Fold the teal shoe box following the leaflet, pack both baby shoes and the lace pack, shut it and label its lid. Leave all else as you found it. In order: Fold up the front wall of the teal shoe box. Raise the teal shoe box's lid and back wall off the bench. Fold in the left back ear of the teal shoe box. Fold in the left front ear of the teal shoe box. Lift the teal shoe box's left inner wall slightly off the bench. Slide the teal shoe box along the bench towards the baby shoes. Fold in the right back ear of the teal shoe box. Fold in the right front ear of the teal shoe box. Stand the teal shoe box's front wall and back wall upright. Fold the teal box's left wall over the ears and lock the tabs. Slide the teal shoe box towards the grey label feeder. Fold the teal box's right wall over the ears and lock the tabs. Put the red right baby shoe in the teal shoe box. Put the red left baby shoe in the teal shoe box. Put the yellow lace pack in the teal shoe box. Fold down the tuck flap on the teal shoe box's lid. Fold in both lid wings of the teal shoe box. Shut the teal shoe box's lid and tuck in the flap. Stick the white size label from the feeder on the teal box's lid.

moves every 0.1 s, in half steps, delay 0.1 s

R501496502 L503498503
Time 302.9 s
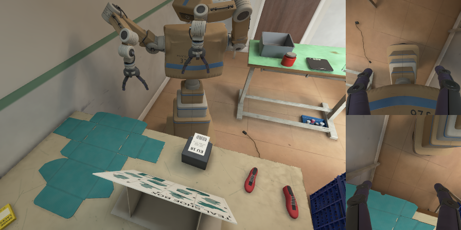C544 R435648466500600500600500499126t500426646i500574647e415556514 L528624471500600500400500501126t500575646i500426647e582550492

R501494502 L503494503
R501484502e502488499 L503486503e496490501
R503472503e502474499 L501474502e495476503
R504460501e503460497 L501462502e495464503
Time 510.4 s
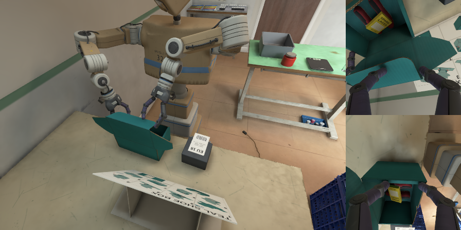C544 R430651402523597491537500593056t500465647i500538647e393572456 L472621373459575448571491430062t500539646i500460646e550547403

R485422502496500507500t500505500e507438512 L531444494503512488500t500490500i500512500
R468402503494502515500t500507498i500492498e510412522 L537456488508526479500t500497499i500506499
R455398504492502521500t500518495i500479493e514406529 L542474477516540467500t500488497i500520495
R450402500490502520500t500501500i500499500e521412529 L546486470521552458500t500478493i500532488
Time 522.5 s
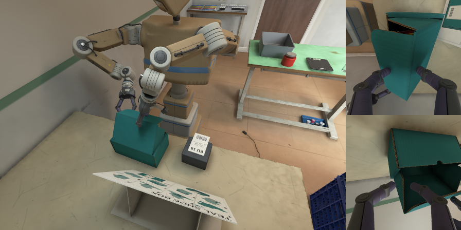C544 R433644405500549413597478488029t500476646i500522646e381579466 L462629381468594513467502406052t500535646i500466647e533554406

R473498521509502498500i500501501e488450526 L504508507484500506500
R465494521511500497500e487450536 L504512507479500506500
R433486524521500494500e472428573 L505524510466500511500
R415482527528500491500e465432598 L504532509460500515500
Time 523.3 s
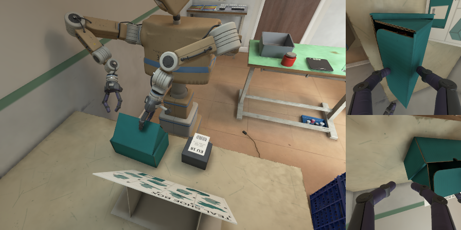C544 R415642412503563422595474483031t500476646i500523647e372560487 L462638382458589483468468411053t500535646i500466647e542554402

L502526494
L503520503496500501500i500502500
L505520506491500504500i500503500
L506520508495500503500i500501500
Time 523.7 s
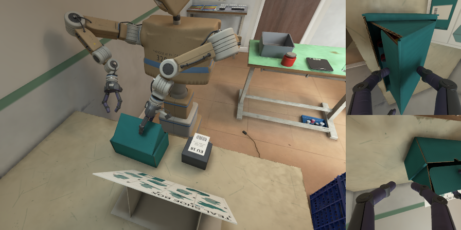C544 R415642412503564423595475483031t500476646i500523647e373559487 L461643381457589482468467411054t500535646i500464647e542557400

L511514514512500495500t500496499i500506499
L511508518528500489500t500493499i500510499
L511508518533500487500i500511498
L510510515532500489500t500491499i500509499
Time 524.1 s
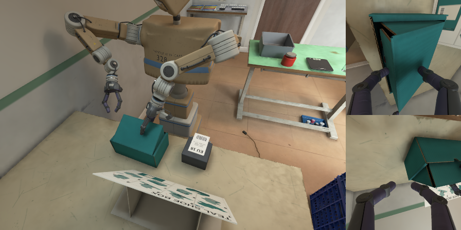C544 R415642412503564423595475483031t500476646i500523647e373559486 L462646383459590487468472410057t500538646i500464647e542559400

L507514512530500490500i500507499
L505518510526500491500i500508499
L506522508521500492500t500490498i500510498
L505518506516500494500t500490499i500511498
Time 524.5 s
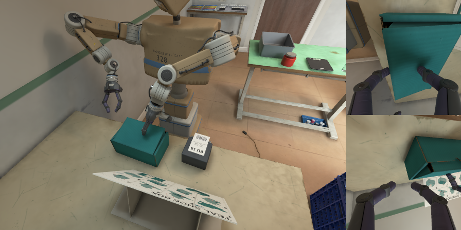C544 R415642412502564423595476483031t500476646i500523647e373559486 L463649385465594504467492406053t500537646i500466647e539563400

L503516503t500491499
L503510503t500497500i500503500
L503506503t500502501i500495502
L503496503t500508502i500489502
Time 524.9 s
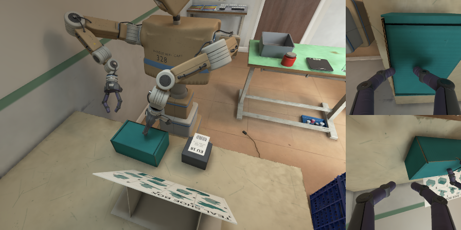C544 R415642412502564423595475483031t500476646i500523647e373559486 L464652386467594510467499406035t500528645i500476645e537566400

L503480503502500499500t500509502i500488502
L503466503t500509501i500487501
L501472502t500502500
L504486501t500499499i500499500
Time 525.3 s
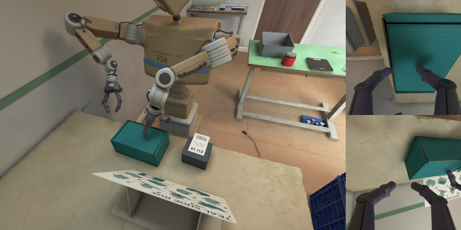C544 R415642412503564423595475483031t500476646i500523647e373559487 L464649386468594511466500406054t500536647i500466647e537564400

Li500502500
Lt500498500
Lt500499500
hold
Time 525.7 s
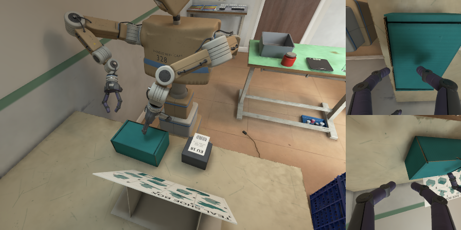C544 R415642412503564423595475483031t500476646i500523647e373559487 L464647386468594511467500406053t500535646i500465647e537563400

R502496501 L501498502i500501500
hold
R502496499
L502496501
hold
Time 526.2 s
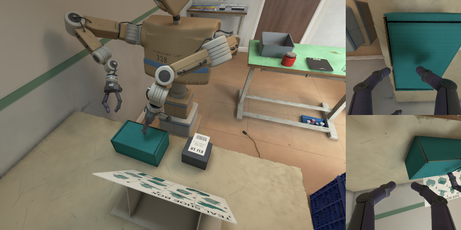C544 R415642412503564423595475483031t500476646i500523647e373559486 L464647386468594511467500406052t500535646i500466647e537563401

Rt500501500i500499500 Lt500498500i500503500
R504496495500482513500e488518513 L513478504495500503500t500488500i500512500
R504494485501458532500e478534525 L529450506488502507500t500494499i500509498
R502494478502444542500e478540525 L560460509475506514500t500499500i500502500
